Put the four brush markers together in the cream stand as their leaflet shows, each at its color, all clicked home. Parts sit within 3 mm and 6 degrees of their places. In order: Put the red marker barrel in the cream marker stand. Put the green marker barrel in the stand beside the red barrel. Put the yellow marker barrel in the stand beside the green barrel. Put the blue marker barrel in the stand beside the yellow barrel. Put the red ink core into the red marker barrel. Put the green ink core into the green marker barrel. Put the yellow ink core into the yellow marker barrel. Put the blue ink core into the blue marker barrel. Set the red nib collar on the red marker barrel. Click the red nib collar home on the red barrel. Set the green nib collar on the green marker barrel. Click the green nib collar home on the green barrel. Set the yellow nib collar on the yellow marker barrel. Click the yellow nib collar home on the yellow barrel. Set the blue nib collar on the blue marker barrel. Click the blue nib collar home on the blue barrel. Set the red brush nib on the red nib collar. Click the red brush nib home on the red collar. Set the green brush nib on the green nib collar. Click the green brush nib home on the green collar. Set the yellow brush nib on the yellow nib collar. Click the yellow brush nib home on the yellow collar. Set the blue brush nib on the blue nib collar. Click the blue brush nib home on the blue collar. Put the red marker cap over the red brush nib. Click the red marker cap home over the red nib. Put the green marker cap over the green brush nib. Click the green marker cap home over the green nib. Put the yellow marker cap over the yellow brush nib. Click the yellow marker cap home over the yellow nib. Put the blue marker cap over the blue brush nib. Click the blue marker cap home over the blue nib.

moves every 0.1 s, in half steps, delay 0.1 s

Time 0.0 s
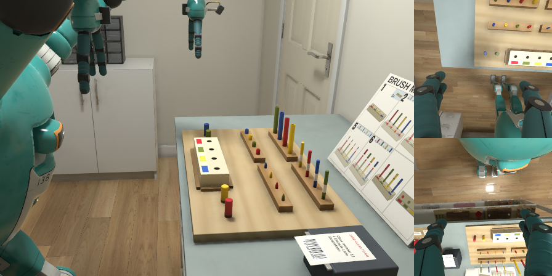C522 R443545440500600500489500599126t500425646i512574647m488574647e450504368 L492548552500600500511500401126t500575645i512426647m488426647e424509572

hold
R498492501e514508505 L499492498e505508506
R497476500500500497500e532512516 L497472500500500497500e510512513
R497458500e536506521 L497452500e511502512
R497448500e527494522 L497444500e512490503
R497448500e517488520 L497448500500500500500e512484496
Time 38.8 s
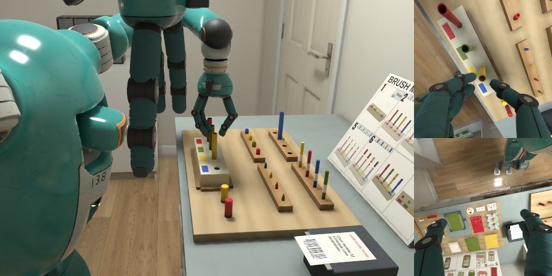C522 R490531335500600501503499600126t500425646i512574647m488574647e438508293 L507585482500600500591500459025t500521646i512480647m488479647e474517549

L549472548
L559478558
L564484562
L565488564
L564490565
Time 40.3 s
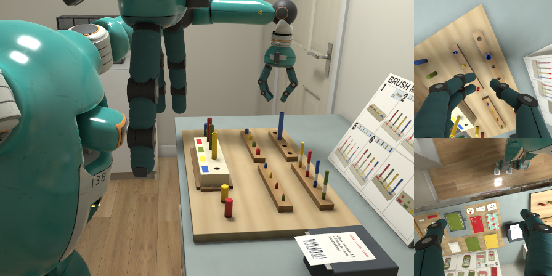C522 R490531335500600500503499600126t500425646i512574647m488574647e438508293 L555578530499600499591501459024t500521646i512480647m488480647e483522543

L517528520
L505526506
L500520500
L500512500
L500506500
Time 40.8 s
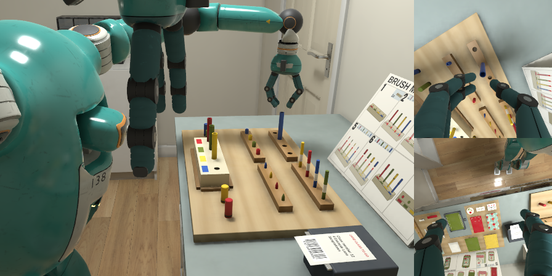C522 R490531335500600501503499600126t500425646i512574647m488574647e438508293 L558585534500600500591500459024t500521646i512480647m488480647e485525542

L500504500
hold
hold
hold
L502514499t500497499i500502500m500501500
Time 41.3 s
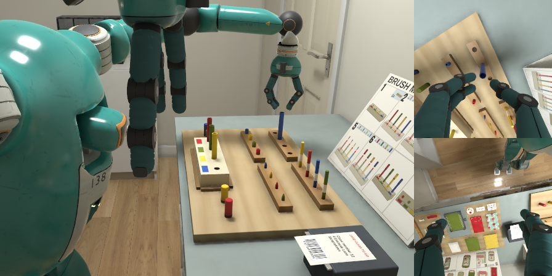C522 R490531335500600501503499600126t500425646i512574647m488574647e438508293 L558585534500600500591500459024t500521646i512480647m488480647e485525542

L502528499t500494498i500504499m500504499
L500532500t500497499i500502499m500501499
L500526500t500496499i500504499m500503499
L499518498t500500501i500501500m500500501
L499510498t500497500i500503500m500502500
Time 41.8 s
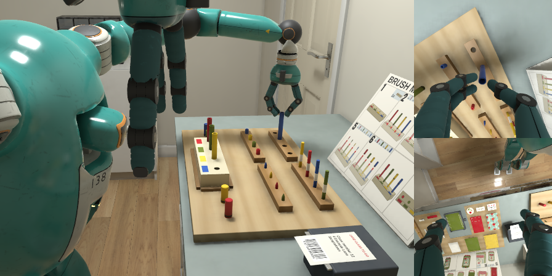C522 R490531335500600501503499600126t500425646i512574647m488574647e438508293 L559592533500600500591500459016t500516645i512483646m488483646e485528542

L500504500t500502501i500500501m500501501
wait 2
Lt500498500i500502500m500499500
Li500503499
hold
Lt500497500i500503499
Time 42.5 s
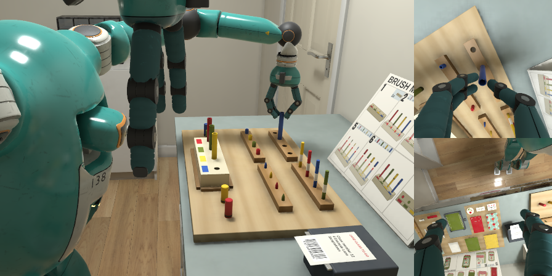C522 R490531335500600501503499600126t500425646i512574647m488574647e438508293 L559593533500600500591500459014t500515645i512485646m488483647e485528543

Lt500497500
Lt500497500i500502500
Lt500497500i500502500
Lt500497499
Lt500496499
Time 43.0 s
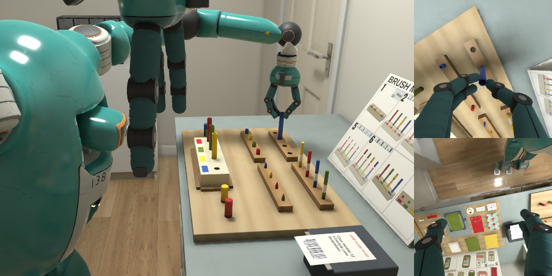C522 R490531335500600501503499600126t500425646i512574647m488574647e438508293 L559593533500600500591500459011t500512646i512486646m488482647e485528543

hold
hold
L500492500
L500482500
L500470500
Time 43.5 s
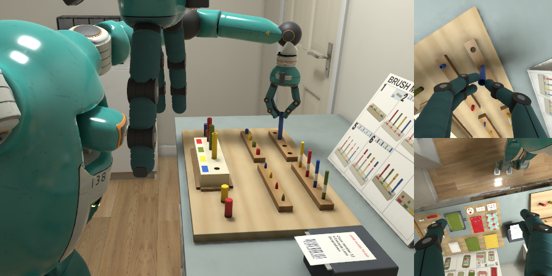C522 R490531335500600501503499600126t500425646i512574647m488574647e438508293 L559592533500600500591500459010t500511646i512486647m488482647e485527542

L496460495
L483456478
L466460455
L453466438
L446470428e474474515
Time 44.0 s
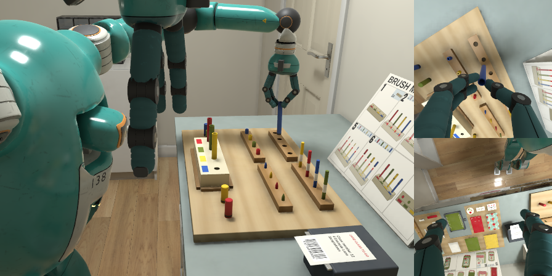C522 R490531335500600501503499600126t500425646i512574647m488574647e438508293 L554581527500600500591500459010t500511645i512486647m488482647e481522545

L442474423e476472511
L442478423e483482508
L442480423e486484505
L441484422
L441482422
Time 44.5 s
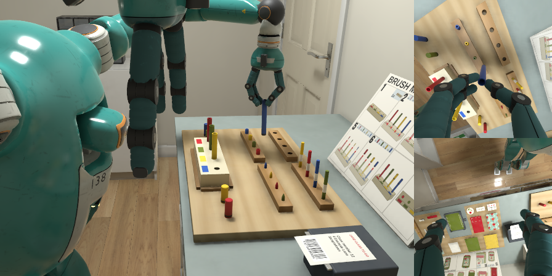C522 R490531335500600500503500600126t500425646i512574647m488574647e438508293 L538575506500600500591500459010t500511645i512486647m488482647e476517547

L441486422
L441488422
L441490422
L441492422
L442494423
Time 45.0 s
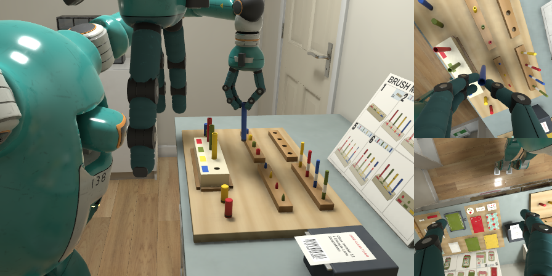C522 R490531335500600500503499600126t500425646i512574647m488574647e438508293 L522572485501600501591500459010t500511645i512486647m488482647e479514544

L445498426
L448504431e526484471
L458512444
L469520458
L484526479
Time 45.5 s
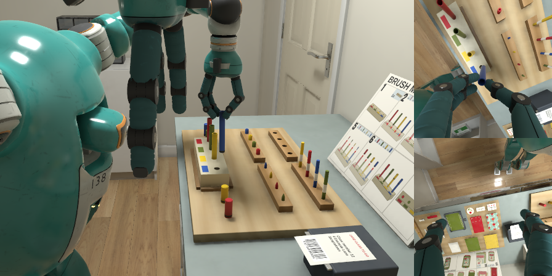C522 R490531335500600500503500600126t500425646i512574647m488574647e438508293 L509573467501600500591500459010t500511645i512486647m488482647e485512537

L495526494
L500520500
L500512500
L500506500
hold
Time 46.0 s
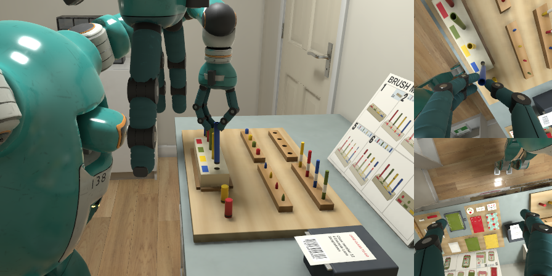C522 R490531335500600501503499600126t500425646i512574647m488574647e438508293 L507578465500600500591500459010t500511645i512486647m488482647e487514536

L501502502
hold
hold
hold
L501504504
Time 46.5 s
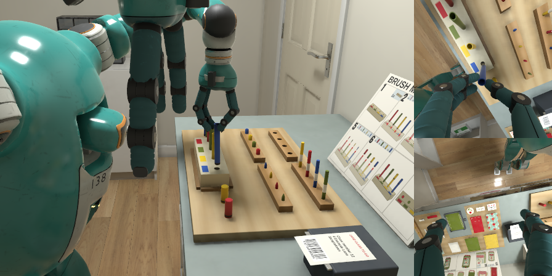C522 R490531335500600501503499600126t500425646i512574647m488574647e438508293 L508578465500600500591500459010t500511645i512486647m488482647e486514536

L500508510
L500510510
L500510507
L500512503
L500512500
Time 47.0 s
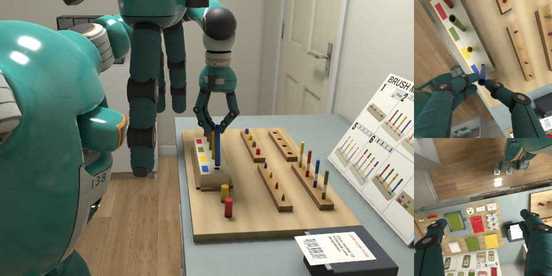C522 R490531335500600501503499600126t500425646i512574647m488574647e438508293 L508581467500600500591500459010t500511645i512486647m488482647e486515538

L500512500
L500512500
L500516497
L502520496
L503520498
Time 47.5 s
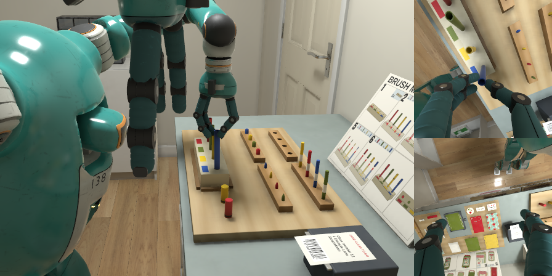C522 R490531335500600501503499600126t500425646i512574647m488574647e438508293 L508584467500600500591500459010t500511645i512486647m488482647e487517537

L503520498
L500520497
L500520497
L502514499
L502508499
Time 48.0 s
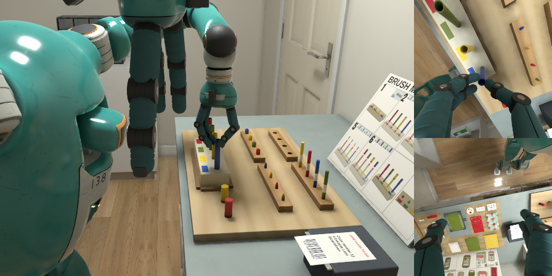C522 R490531335500600501503499600126t500425646i512574647m488574647e438508293 L508590466500600500591500459010t500511646i512486647m488482647e488519537

L500504500
hold
hold
L500498500t500498499i500502499
Lt500499500i500501500
Lt500501500i500499500m500499500
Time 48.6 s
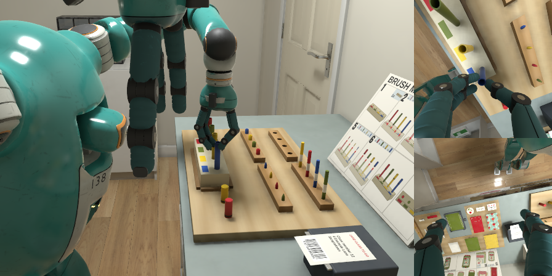C522 R490531335500600501503499600126t500425646i512574647m488574647e438508293 L508590466500600500591500459010t500511645i512486647m488482647e488520537

L500498500t500503500i500498500m500497500
L500496500t500504500i500496500m500496500
L500494500m500497500
L500488500t500505500i500498500m500501500
L503482500m500503500
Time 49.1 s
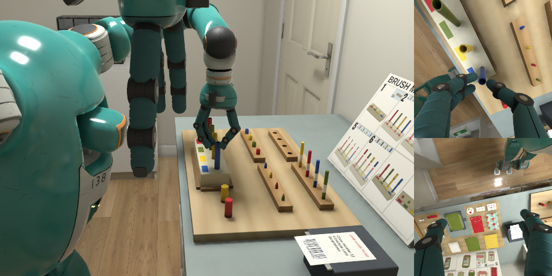C522 R490531335500600501503499600126t500425646i512574647m488574647e438508293 L508589466500600500591500459018t500515646i512482647m488479647e488519537

L506470501
L514460502i500501500
L540460503e500478490
L565466504e508484484
L586476505
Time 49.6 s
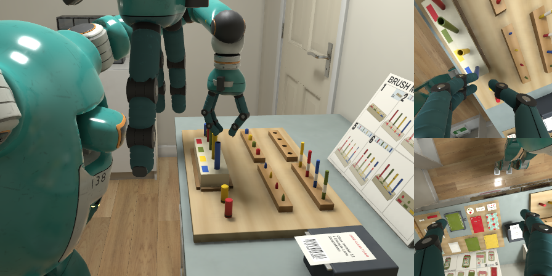C522 R489531335500600501503499600126t500425646i512574647m488574647e438508293 L517579467500600500591500459019t500518646i512483647m488482647e488515535

L600486507
L606494505
L608500507
L608506507
L608512507
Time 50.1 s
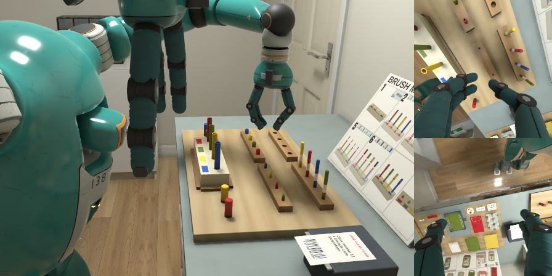C522 R490531335500600500503500600126t500425646i512574647m488574647e438508293 L545578469499600500591501459019t500518646i512483647m488482647e497519525

L598518507
L586522505
L566530505
L545534504
L524532502
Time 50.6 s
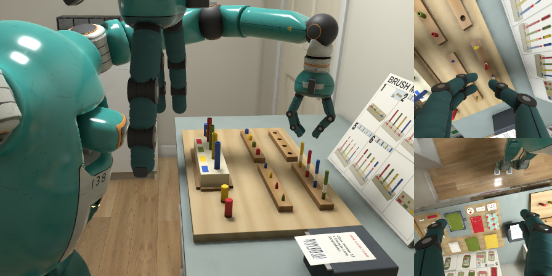C522 R490531335500600500503500600126t500425646i512574647m488574647e438508293 L565585470499600500591501459019t500518646i512483647m488482647e504525513

L507528500
L500522500
L500512500
L500506500
hold
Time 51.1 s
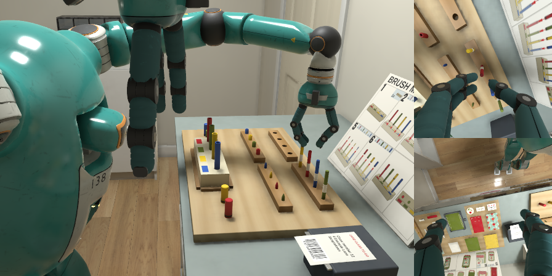C522 R490531335500600501503499600126t500425646i512574647m488574647e438508293 L566589470500600500591500459019t500518646i512483647m488482647e505528512

hold
L500500500
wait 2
L497514500t500498499i500502499m500501499
L497528500t500496499i500504499m500503499
L498530501t500498500i500502500m500501500e500506500
L500524500t500498500i500502500m500502500
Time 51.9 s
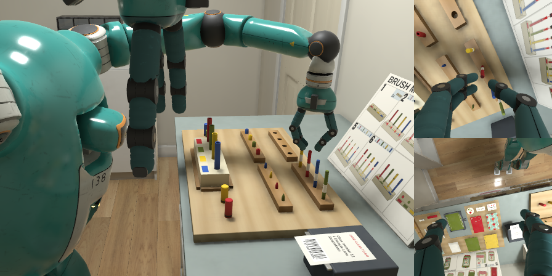C522 R490531335500600501503499600126t500425646i512574647m488574647e438508293 L566594470500600500591500459015t500516645i512485646m488483646e505529513

L500516500t500498500i500502500m500502500
L500514500t500499500i500501500m500501500
Lt500501500m500501500
Li500499500
hold
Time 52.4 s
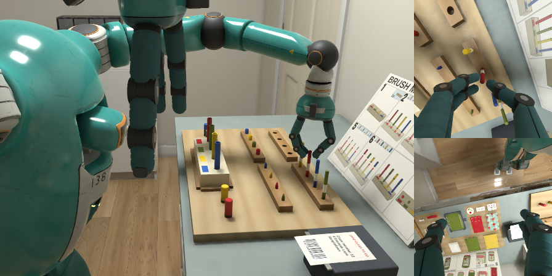C522 R490531335500600501503499600126t500425646i512574647m488574647e438508293 L566597470500600500591500459013t500516645i512486646m488485646e505530513

hold
Lt500498500i500502499m500497500
Li500503499
Li500503499
Lt500498500i500503499
Lt500497499i500503499
hold
Lt500497500i500502500
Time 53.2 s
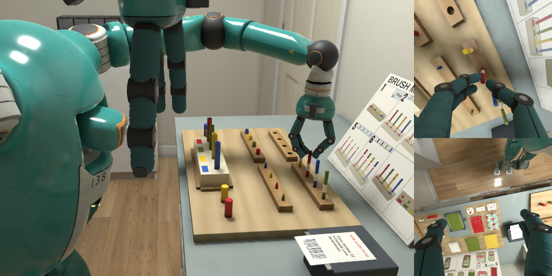C522 R490531335500600501503499600126t500425646i512574647m488574647e438508293 L566597470500600500591500459009t500512645i512490645m488482646e505530513

Lt500498500i500502500
Lt500498500
Lt500497500i500503499
hold
Li500503499
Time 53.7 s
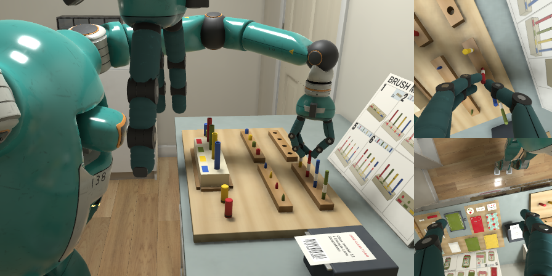C522 R490531335500600501503499600126t500425646i512574647m488574647e438508293 L566597470500600500591500459007t500510645i512491645m488482646e505530513

hold
L500494500
L500484500
L500468500
L495458504
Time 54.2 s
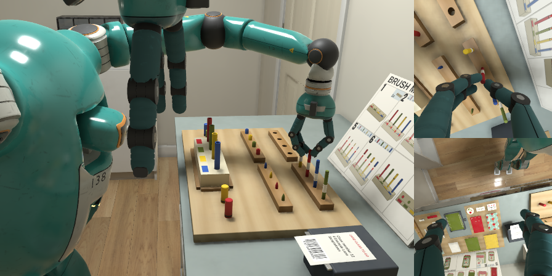C522 R490531335500600501503499600126t500425646i512574647m488574647e438508293 L566594470500600500591500459006t500510645i512491645m488482646e505529513

L480452513
L459450526
L439448538
L426448548
L421450552
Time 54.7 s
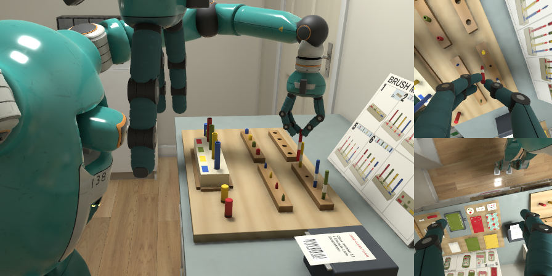C522 R490531335500600501503499600126t500425646i512574647m488574647e438508293 L555581477500600500591500459006t500510645i512491645m488482646e497520526

L418452551
L417456552
L415458554
L414460555
L415462554
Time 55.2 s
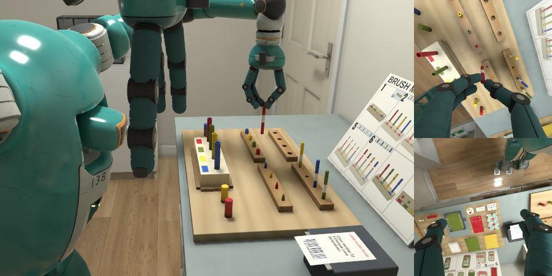C522 R490531335500600501503499600126t500425646i512574647m488574647e438508293 L533569491501600500591499459006t500510645i512491645m488482646e478514545

L414464555
L415466554
L420474553
L428482547
L443496538
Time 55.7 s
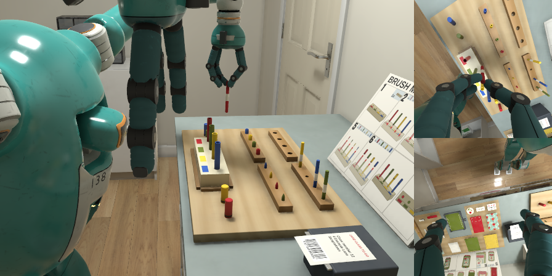C522 R490531335500600501503499600126t500425646i512574647m488574647e438508293 L510560505501600500591499459006t500510645i512491645m488482646e455513557

L458508527
L476520515
L494524505
L500520500
L502512499
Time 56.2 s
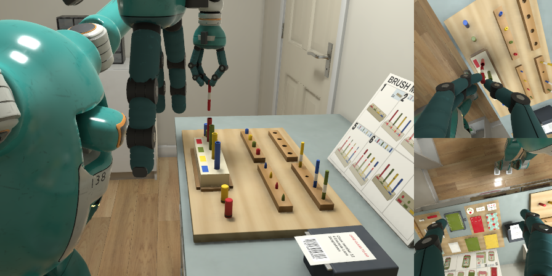C522 R490531335500600501503499600126t500425646i512574647m488574647e438508293 L503564510500600500591500459006t500510645i512491645m488482646e447514559

L500506500
L500504500
hold
hold
hold
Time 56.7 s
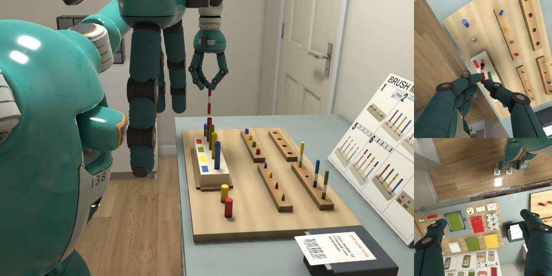C522 R490531335500600501503499600126t500425646i512574647m488574647e438508293 L503565510500600500591500459006t500510645i512491645m488482646e447514559

L501502502
L503506500
L503508500
L501508502
L501510502
L500512500
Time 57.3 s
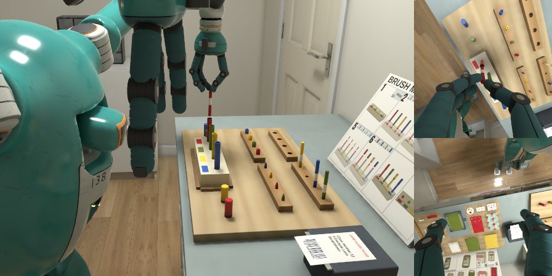C522 R490531335500600501503499600126t500425646i512574647m488574647e438508293 L503567511500600500591500459006t500510645i512491645m488482646e447514559

L500514500
L500514500
L498516501
L498520501
L498526504
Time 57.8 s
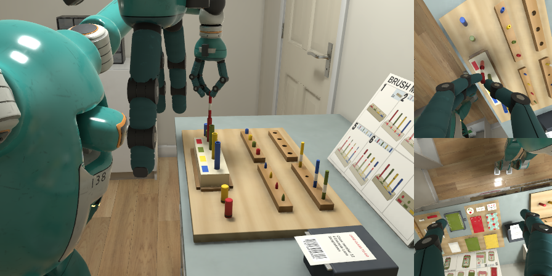C522 R490531335500600501503499600126t500425646i512574647m488574647e438508293 L503571511500600500591500459006t500510645i512491645m488482646e447515560

L500532503
L500536503
L500538500
L500538500
L500536500
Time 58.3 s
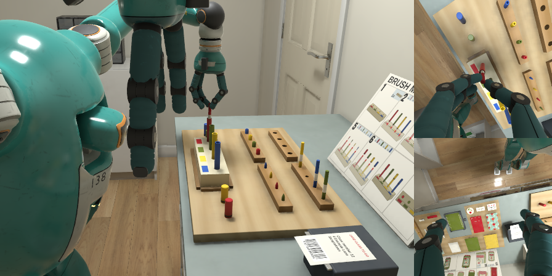C522 R490531335500600501503499600126t500425646i512574647m488574647e438508293 L503581511500600500591500459006t500510645i512491645m488482646e447516560

L500530500
L500524500
L500516500
L500510500
hold
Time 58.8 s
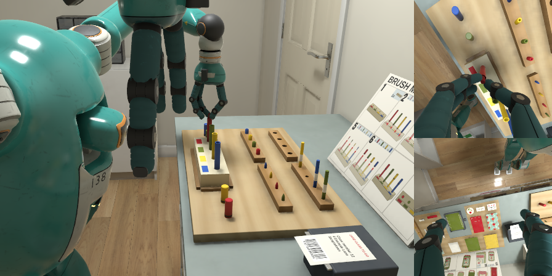C522 R490531335500600501503499600126t500425646i512574647m488574647e438508293 L503587511500600500591500459006t500510645i512491645m488482646e448517560

hold
Li500501500
L500500500t500499500
Lt500501500i500499500m500499500
Lt500502500i500498500m500497500
L500498500t500504500i500496500m500496500
